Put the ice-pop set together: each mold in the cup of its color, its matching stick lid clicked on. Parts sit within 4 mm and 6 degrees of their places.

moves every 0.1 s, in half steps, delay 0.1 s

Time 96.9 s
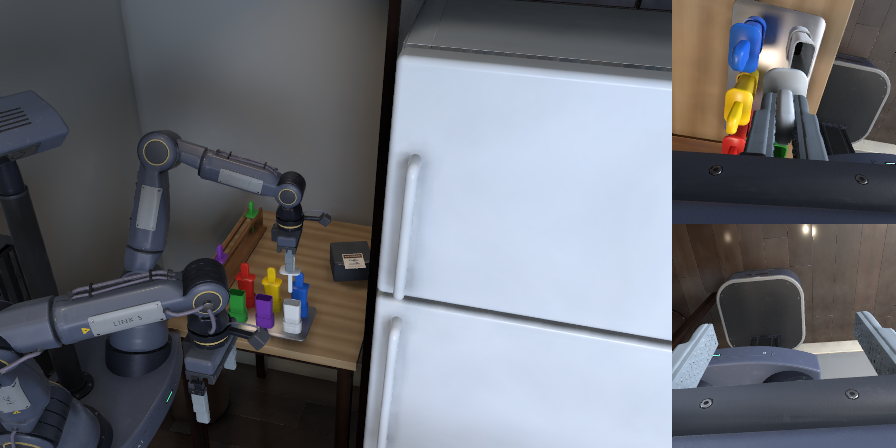C532 R458701424500600500479500402110e383651403 L481731549499600500483500401011e407652559

hold
hold
hold
hold
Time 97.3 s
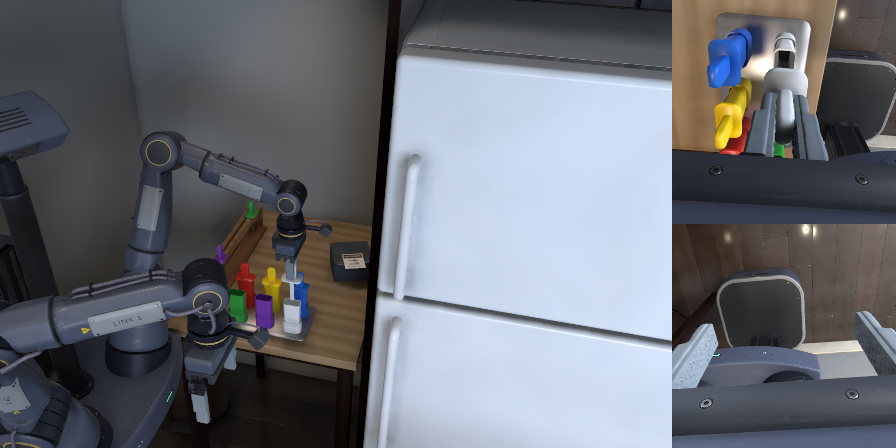C532 R458701424500600500479500402110e383651403 L481732546500600501477501403011e407652559

hold
L498500502
hold
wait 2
L496522500
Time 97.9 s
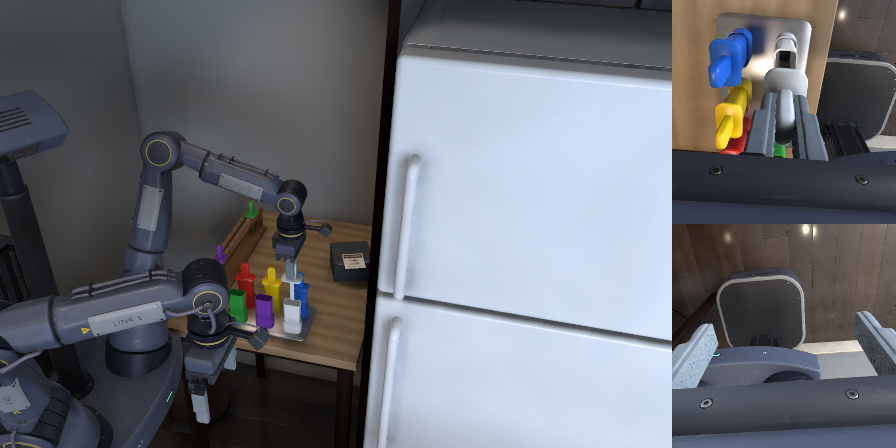C532 R458701424500600500479500402110e383651403 L482732547500600501477501403011e407652559

L496548500
L498566500498500500500
L498566500
L498556500
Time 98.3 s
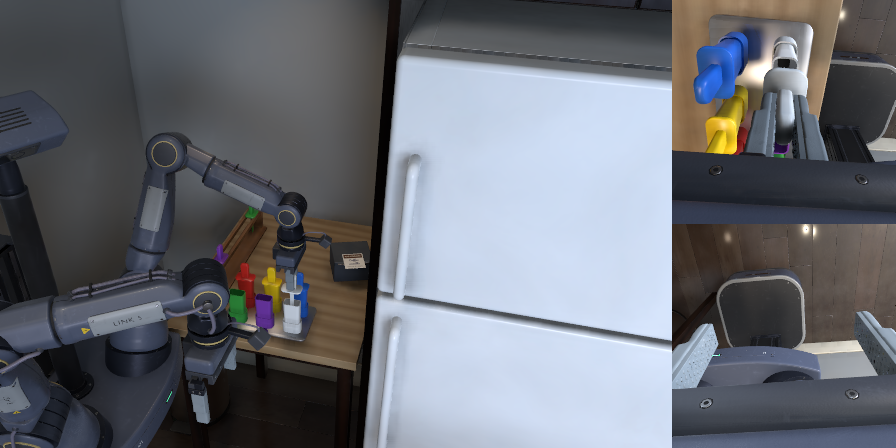C532 R458701424500600500479500402110e383651403 L481742547500600500477500403011e410653560

L498540500e518508511
L498526500
L496522500
L498514500
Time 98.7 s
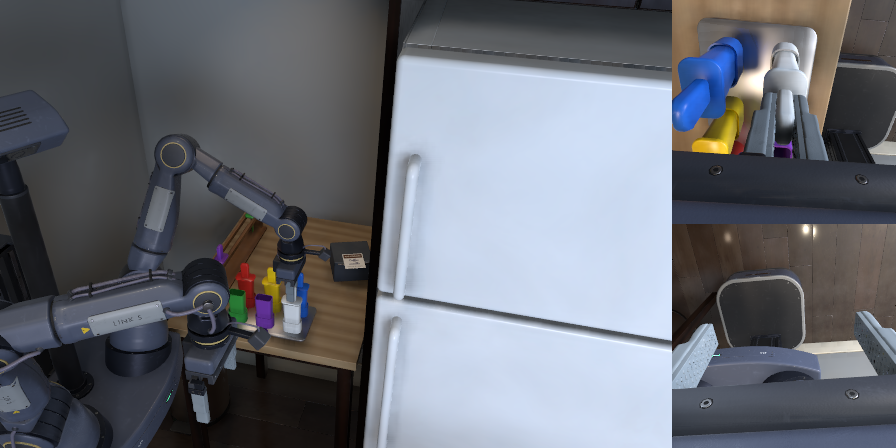C532 R458701424500600500479500402110e383651403 L481751547500600500477500403011e414654561

L498512500
L498516500
L498522500
L498522500500500500500
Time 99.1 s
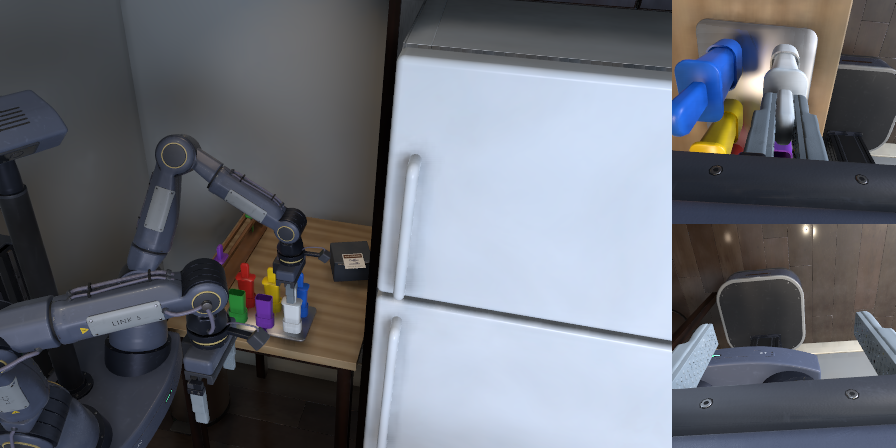C532 R458701423500600500479500402110e383651403 L481752547500600500477500403011e415654561

hold
hold
L498510502500500500521
L496504502
L496502502
